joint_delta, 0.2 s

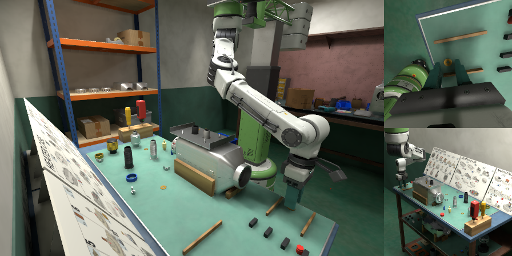R joints -30 68 -103 50 -100 66 -5, 604 503 39, 0 0 -100, 100 -1 0, 34. Torso joints 508. Base. Camera 1144 630 407, -65 -70 -30, -74 68 2

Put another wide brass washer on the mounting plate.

R490487501475500489487500 B500500500
